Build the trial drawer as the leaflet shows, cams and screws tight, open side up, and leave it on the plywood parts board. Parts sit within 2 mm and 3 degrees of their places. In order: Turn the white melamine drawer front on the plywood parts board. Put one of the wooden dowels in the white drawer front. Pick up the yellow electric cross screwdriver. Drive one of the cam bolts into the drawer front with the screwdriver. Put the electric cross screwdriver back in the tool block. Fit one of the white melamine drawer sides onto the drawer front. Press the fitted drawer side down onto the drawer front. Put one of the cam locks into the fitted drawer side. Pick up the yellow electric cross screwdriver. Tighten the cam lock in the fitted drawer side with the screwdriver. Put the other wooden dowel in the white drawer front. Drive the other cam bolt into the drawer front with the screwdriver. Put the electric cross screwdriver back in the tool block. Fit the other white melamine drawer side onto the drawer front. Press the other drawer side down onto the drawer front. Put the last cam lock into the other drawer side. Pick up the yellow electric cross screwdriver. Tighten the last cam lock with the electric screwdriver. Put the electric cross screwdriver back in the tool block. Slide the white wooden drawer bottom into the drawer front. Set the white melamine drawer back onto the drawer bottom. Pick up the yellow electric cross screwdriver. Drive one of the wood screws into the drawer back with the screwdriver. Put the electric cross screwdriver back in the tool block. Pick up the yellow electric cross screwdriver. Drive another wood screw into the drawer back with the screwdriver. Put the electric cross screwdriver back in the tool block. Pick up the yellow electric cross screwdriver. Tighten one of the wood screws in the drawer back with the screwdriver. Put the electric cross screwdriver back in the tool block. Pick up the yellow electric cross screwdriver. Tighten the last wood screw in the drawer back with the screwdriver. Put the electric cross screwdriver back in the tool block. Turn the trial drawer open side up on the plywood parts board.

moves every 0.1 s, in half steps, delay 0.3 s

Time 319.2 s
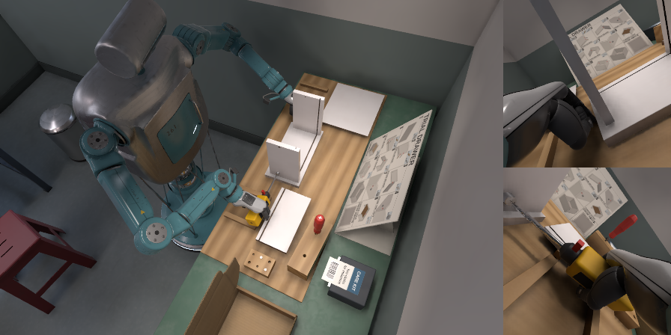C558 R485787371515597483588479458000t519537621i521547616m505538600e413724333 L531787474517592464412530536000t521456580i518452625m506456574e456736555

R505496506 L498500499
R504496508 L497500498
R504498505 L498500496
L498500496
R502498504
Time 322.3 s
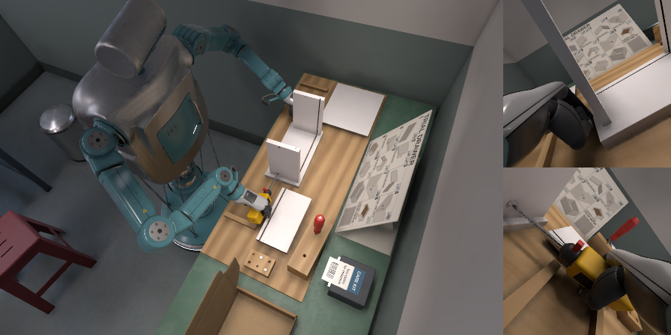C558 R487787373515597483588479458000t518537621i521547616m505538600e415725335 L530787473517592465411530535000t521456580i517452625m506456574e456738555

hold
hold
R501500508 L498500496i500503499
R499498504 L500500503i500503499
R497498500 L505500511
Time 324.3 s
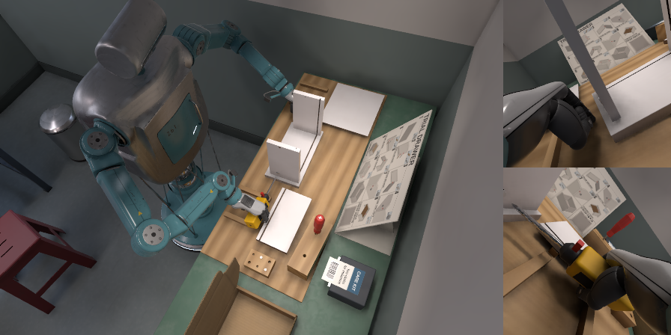C558 R484786369514598483588480458000t519537621i521547616m505538600e412723332 L532786477517592464411530536000t521456580i518452625m506456574e456734557

R543452460457480501500e522460501 L505388521507498487500
R545452458456478500500e519462501 L505388523507498483500
R542454459457478499500e514464500 L505388528508500481500
R542454459458480500500e512464501 L506386529508498481500
R541454460458480500500e510468503 L506386526508498481500
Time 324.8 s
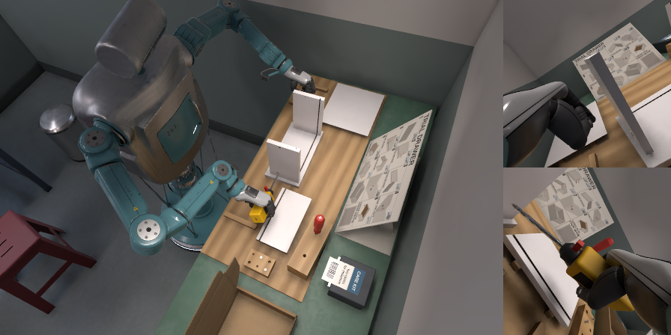C558 R492764361518591461592471475000t519537621i521547616m505538600e415710329 L534756482525591468414536536000t521456580i518452625m506456574e459716565

R542456459457478499500e506468499 L506390526508498481500
R540456457457478499500e502468497 L505404523509498484500
R540456457458480500500e500472497 L503422520507498487500
R540456457458480500500e500472497 L502454511
R541456456458478500500e498472496
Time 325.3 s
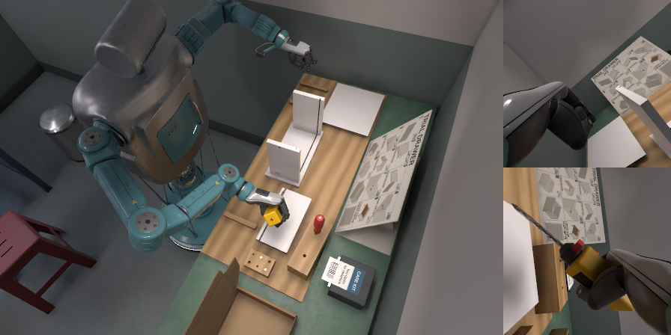C558 R503751349529569433594467507000t519537621i521547616m505538600e418701329 L536726489541588475421548538000t521456580i518452625m506456574e454712568

R540458455458478500500e495474497
R541458453458478500500e497476498
R538458453458478500500
R540460455458480500500
R540460455458480500500
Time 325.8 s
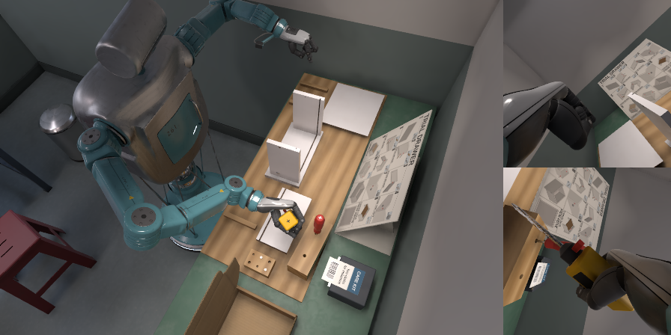C558 R515739336543538419590475536000t519537621i521547616m505538600e418694329 L536718491544587478422550539000t521456580i518452625m506456574e455711568

R537468458460480501500
R527494465470484501500e503504502
R518520478483490500500e507514505
R507520493493494500500
R501508498
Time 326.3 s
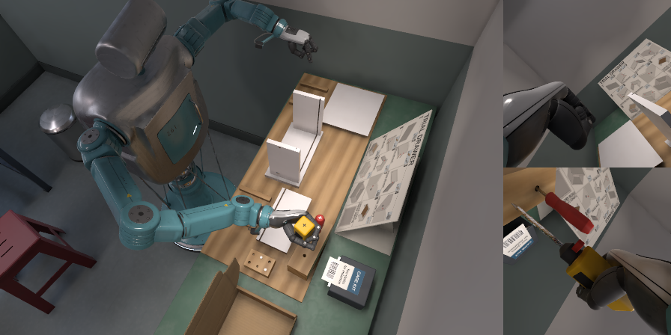C558 R526728324558506419581494558000t519537621i521547616m505538600e417691328 L536718491544587477422550539000t521456580i518452625m506456574e455711568

hold
hold
R495502497502502501500
R491504496
R492510497
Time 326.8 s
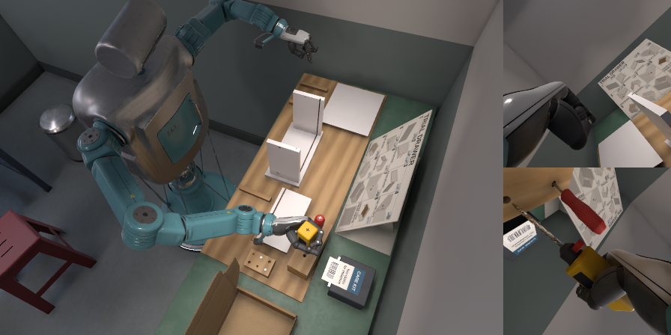C558 R528732322561502421579497561000t519537621i521547616m505538600e418693329 L536718491544587477422550539000t521456580i518452625m506456574e455711568

R498514499
R502516501
R500516503
R499516502
R498514499
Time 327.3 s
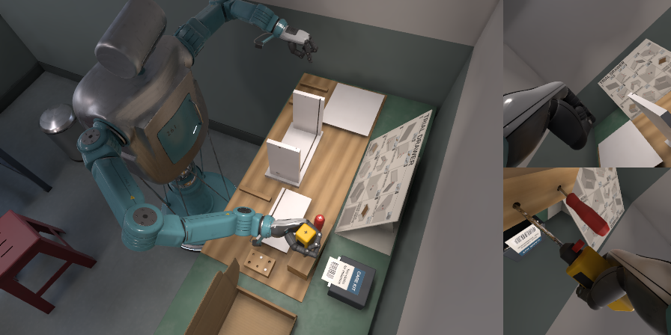C558 R527734322561502421579497561000t519537621i521547616m505538600e418694329 L536718491544587477422550539000t521456580i518452625m506456574e455711568

R500514500
R500516500
R500510500
R500502500
R500498500502500501500
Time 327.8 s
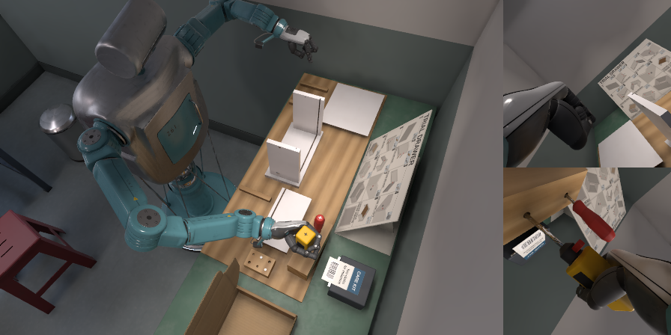C558 R527739322561502421579497561000t519537621i521547616m505538600e419697329 L536718491544587477422550539000t521456580i518452625m506456574e455711568

hold
hold
R500514500
R500530500e507514507
R499534502e513518509
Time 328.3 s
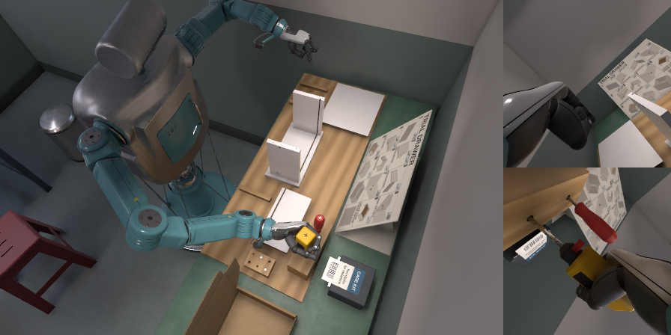C558 R527740322561503421579497561000t519537621i521547616m505538600e419698329 L536718491544587477422550539000t521456580i518452625m506456574e455711568

R499526502
R497522500
R500514500 L500498500
R500506500
hold
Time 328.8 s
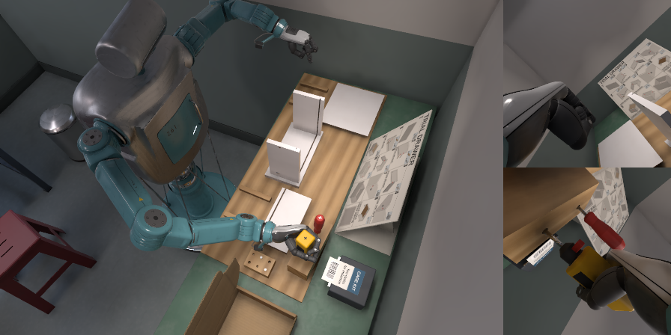C558 R527747322561503421579497561000t519537621i521547616m505538600e420702331 L536718491544587478422550539000t521456580i518452625m506456574e455711568

hold
hold
hold
R500500500500500500500t503517493i499492496m500493491
Rt500503499i500499499m500498498
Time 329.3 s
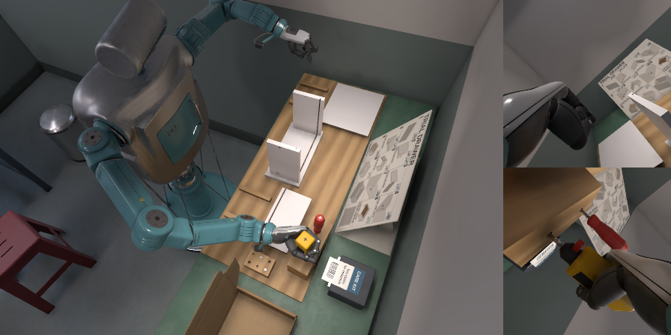C558 R527748322561503421579497561000t519537621i521547616m505538600e421703331 L536718491544587477422550539000t521456580i518452625m506456574e455711568

Rt500499500i500501500m500501500
Rt500499500i500501500m500501500
Rt500499499i500501500m500501499
Rt500499500i500501500m500501499
Rt498489502i501515506m500514512
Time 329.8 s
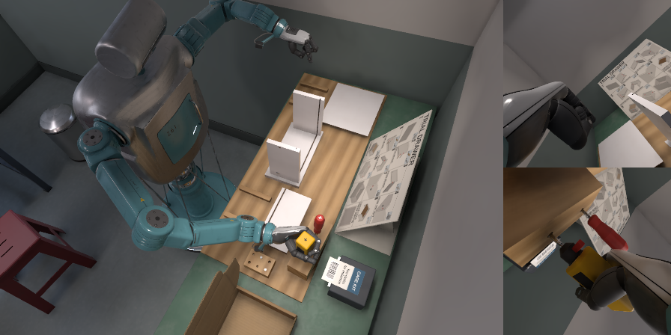C558 R527748322561502421579497561000t519535621i521549616m505540602e421704331 L536718491544587477422550539000t521456580i518452625m506456574e455711568

Rt497479503i501530508m500527519
Rt496470502i501542507m499539519
Rt497479501i499527503m499528511
Rt499490501i499510501m499521505
Ri499498500m500510502
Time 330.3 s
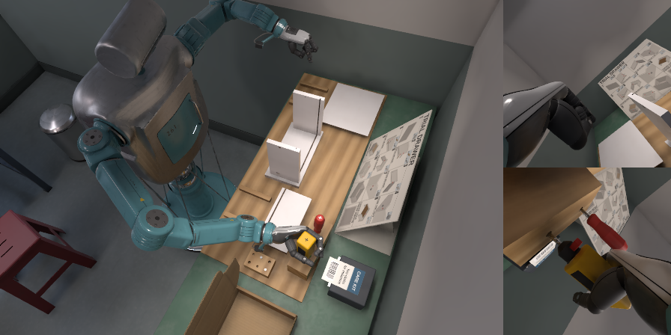C558 R527748322561502421579497561029t517521623i522570624m505559617e421703331 L536718491544587477422550539000t521456580i518452625m506456574e455711568

hold
Rt500501500i500499500
hold
hold
Rm500501501 Lt500500501i499498500
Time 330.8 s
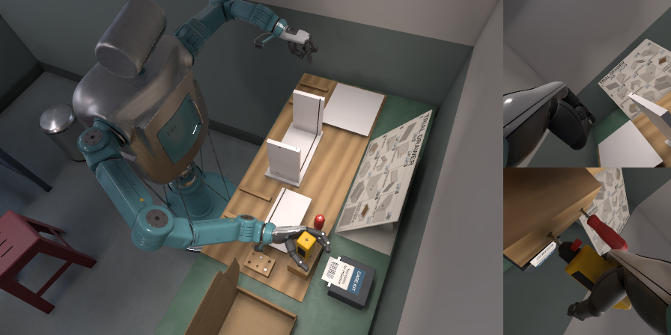C558 R527748322561503421579497561066t515506625i521587625m504586625e421703331 L536718491544587477422550539000t521456580i518452625m506456574e455711568

Lt499501513i499486503m500500508
Rm500501500 Lt497514535i500466504m499493527
Lt495541543i502450501m498467546
Lt495553530i503455498m498443542
Lt497542512i502470496m499444524
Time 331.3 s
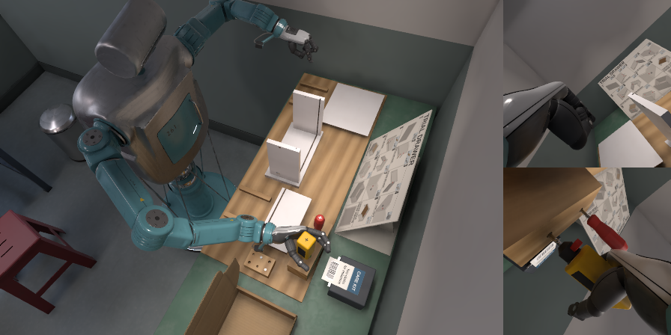C558 R527748322561503421579497561066t515506625i521587625m504587626e421703331 L536718491544587477422550539000t521456586i517448626m506457578e455711568

Lt499523500i503482496m500468505
Lt500510498m500486499
Lm500495500
hold
R492500511 L508498499504500488500t499494501i500505501m500508500
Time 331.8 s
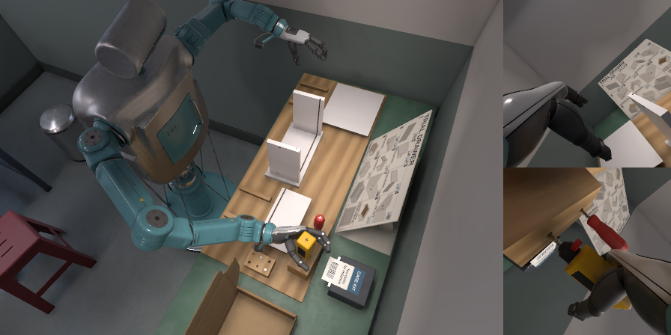C558 R527748322561503421579497561066t515506625i521587625m504588625e421703331 L536718491544587477422550539096t515509624i520397625m504398625e455711568

R475500531 L525494493508500464500t499487501i500511501m500512500
R463498548 L535492488512500449500t500484501i500511500m500512500
R460498553e490492493 L538492485513500443500t500487500i500507499m500511500
R459498554e493492495 L540492485513498440500t500488500i500507499m500512500
R459498554e493496495 L542492486514498439500t500487500i500511500m500512500
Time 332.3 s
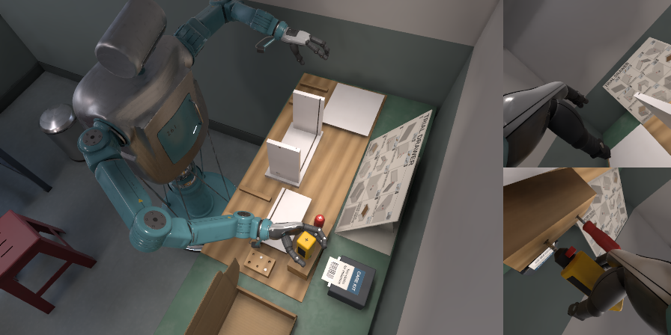C558 R523748326561503421579497561066t515506625i521587625m504588625e420703330 L540717491558579481432560541085t515503624i521404627m504403625e455712568

R460498553e495502497 L541492487514500439500t500486500i500512500m500512500
R461498551e498504499 L541494487516500440500t500489500i500512500m500512500
R468500541e500504500 L542494486515500442500t500491500i500512500m500512500
R485500521 L541494487512498445500t500492500i500512500m500510500
L543496489514500446500t500498500i500505500m500505500
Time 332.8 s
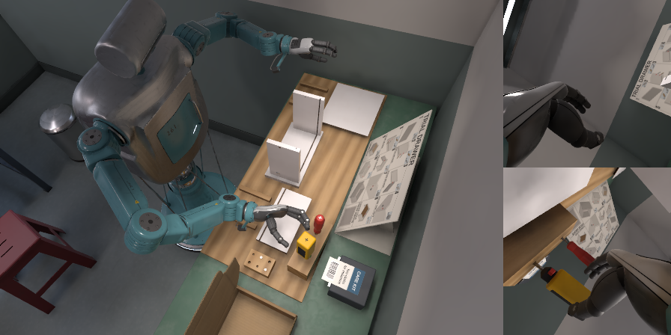C558 R512748341561503421579497561066t515506625i521587625m504588625e417702329 L552713487591539489471582550049t515484624i521419625m504420625e457725562

L547502489522502449500t500498500i500505500m500503500e506612305
L549514486529504457500t500501500i500501500m500501500e530558342
L541524487538510481500t501488497i500509498m500504498e540498465
L533532494548514505500t500498500i500501500m500501500e540452575
R499498502 L529536501553514518500t501491498i500506498m500503499e540420627
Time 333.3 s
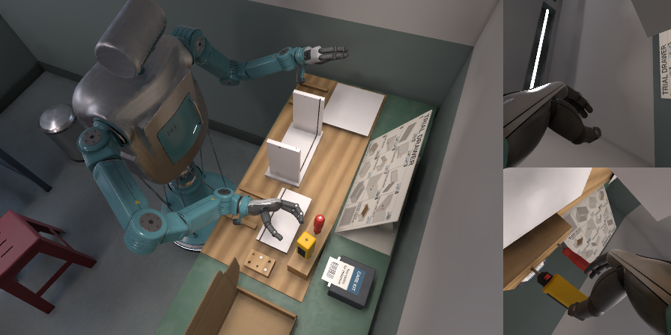C558 R509747345561503421580497561066t515506625i521587625m504588625e417702329 L565711484599493491511577563031t515477624i521431626m504431625e456759526

L527538500554512524500t501483495i499511497m500506499e541396628
L527540497555512527500t500502501i500498501m500499501
L527538497553512528500t499507502m500497501
L527538500553512528500
L526540501553512526500
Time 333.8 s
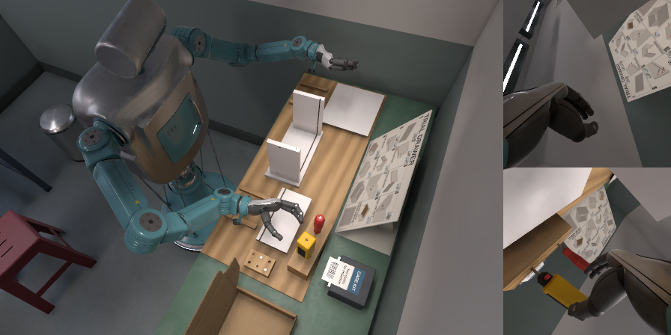C558 R509748345561503421579497561066t515506625i521587625m504588625e417702329 L574720482597507479516543589009t516462621i520441623m504437624e467746538

L520542502553514523500i500499500
L509544501552520517500
L489546505547532507500
L471548506542542496500
L458548507535546488500
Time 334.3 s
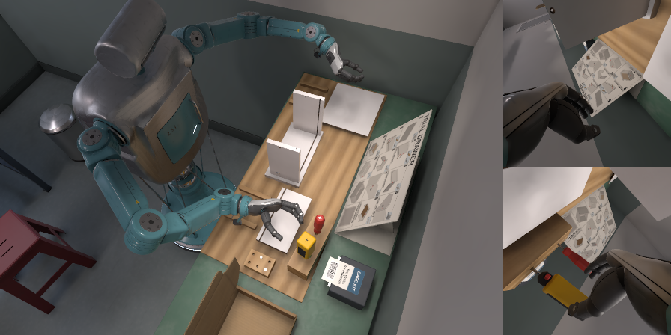C558 R509748345561503421580497561066t515506625i521587625m504588625e417702329 L580732482590539479522500597026t515473624i521433626m504432625e480719549

L454548509532548486500
L454548509531550488500
L456548510533548489500
L460546515537546490500
L467542523542542493500
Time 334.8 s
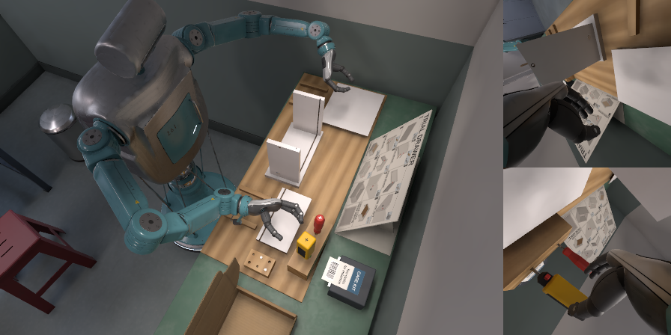C558 R509748345561503421579497561066t515506625i521587625m504588625e417702329 L570745484581543461556465576026t515473624i521433626m504432625e482718548

L478538531548534498500
L487536535553528501500
L490536537554526504500
L492534539554524504500
L492534539556522503500
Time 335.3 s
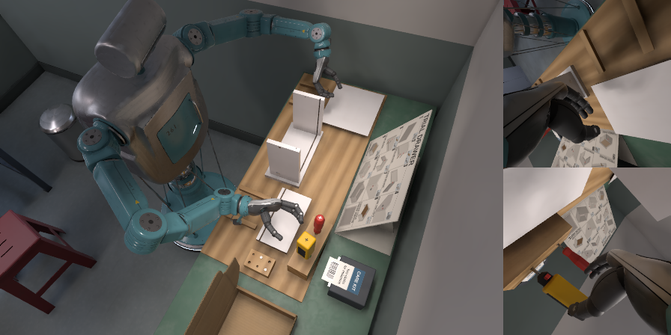C558 R509748345561503421579497561066t515506625i521587625m504588625e417702329 L561757489566557451574441531026t515473624i521433626m504432625e484716547

L490534537555522502500
L492530531548520502500
L494524525539516501500
L497514515522508501500
L498504503507502500500
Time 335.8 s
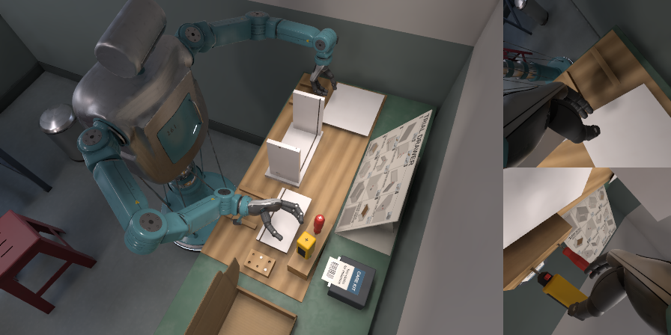C558 R509748345561503421579497561066t515506625i521587625m504588625e417702329 L558767500555578471578439483026t515473624i521433626m504432625e489715541

hold
hold
L500502500500500500500
hold
L500502500
L500502500
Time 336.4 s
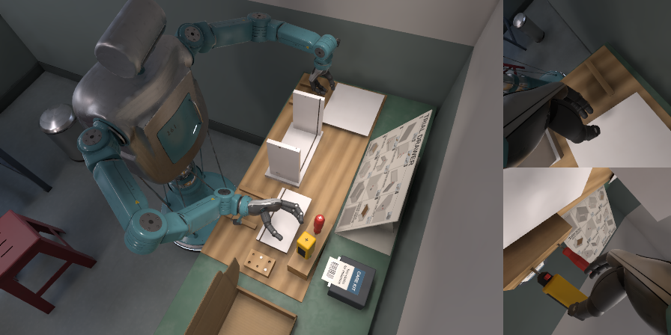C558 R509748345561503421579497561066t515506625i521587625m504588625e417702329 L557770503554582480577443471026t515473624i521433626m504432625e491715539

hold
hold
L500504500
L501520498
L501536498
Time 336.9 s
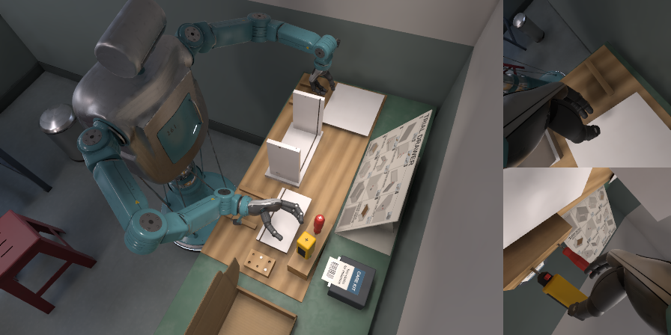C558 R509748345561503421579497561066t515506625i521587625m504588625e417702329 L557770503554582480577443471026t515473624i521433626m504432625e491716539

R500500500 L504544498
L507546497
L505548496
L507544497
L511528495
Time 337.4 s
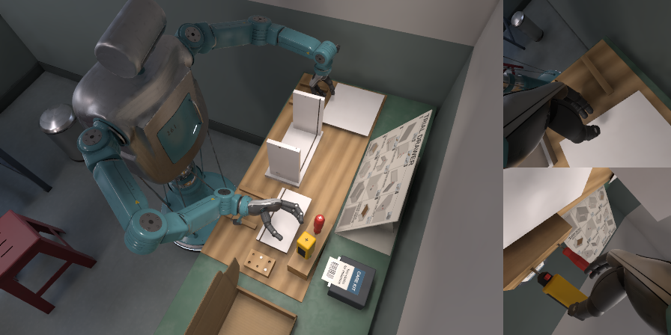C558 R509748345561503421579497561066t515506625i521587625m504588625e417702329 L558778503553582480577443471026t515473624i521433626m504432625e491718537

L513510492
L514502490
L517502490
L516502492
L516500492
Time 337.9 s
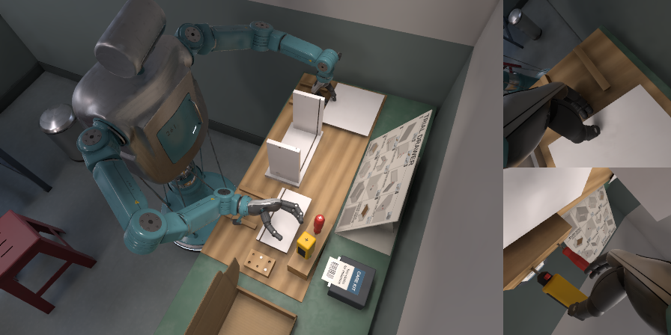C558 R509747345561503421579497561066t515506625i521587625m504588625e417702329 L560785502553582480577443471026t515473624i521433626m504433625e492721533

L512500494
hold
hold
Lt500497500i500501500m500502500
Lt500495500m500505500
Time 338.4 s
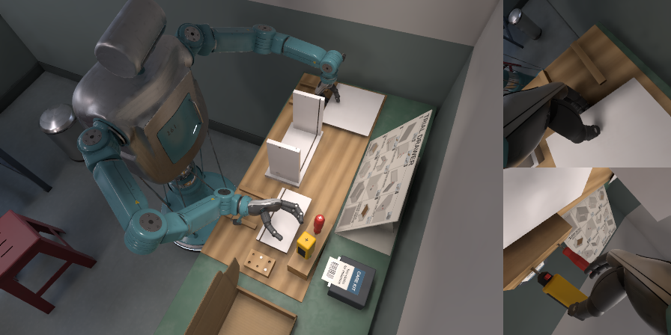C558 R509748345561503421579497561066t515506625i521587625m504588625e417702329 L564785500553582480577443471026t515473624i521433626m504433625e494721528

Lt500495500
Lt500495500m500505500
Lt500496500m500505500
Lt500496500m499500500
Lt500496500m500499500
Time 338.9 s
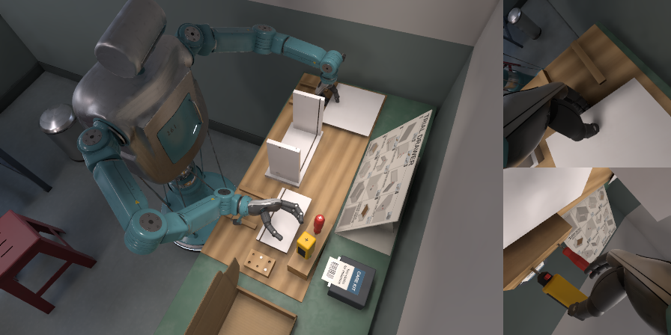C558 R509748345561503421579497561066t515506625i521587625m504588625e417702329 L564785500554582480577443471019t515469624i521433626m504437625e494722528

Lt500496500
Lt500495500
Lt500498499i500503499m500502499
Lt500495498i500506499m500504499
Lt501492497i500509498m500505498
Lt501491497i500507498
